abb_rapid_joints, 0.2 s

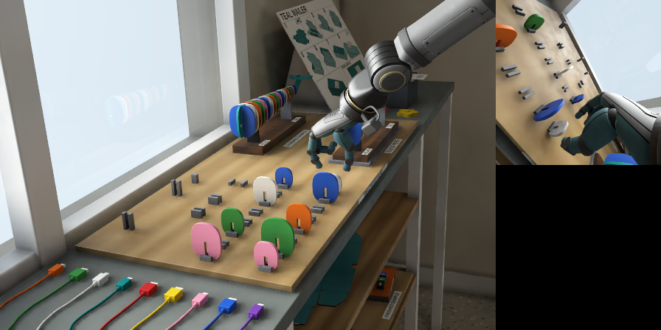R joints 1 11 2 116 -41 20 30, 518 -33 67, 0 -26 -97, 100 0 0, 24, tips 13 14 104, 13 65 105, 5 37 62. Torso joints 517. Base. Camera 167 987 457, 43 -84 -34, -90 -43 -6
MoveAbsJ [1.1,11.1,1.7,115.9,-40.7,19.5,30.2], vmax, fine, tool0;
g_MoveTo 24.3;
Set_thumb [12.8,14.0,104.1];
Set_index [13.1,64.8,105.2];
Set_middle [5.3,37.0,62.4];
Set_torso [517.0];
Set_base [0.0,0.0,0.0];

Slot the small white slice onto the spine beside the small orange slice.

MoveAbsJ [-0.5,12.5,0.1,116.7,-44.3,17.9,34.1], vmax, fine, tool0;
g_MoveTo 24.6;
Set_thumb [12.9,13.8,104.1];
Set_index [13.1,64.9,105.2];
Set_middle [5.3,37.0,62.3];
Set_base [-0.1,-0.1,0.0];
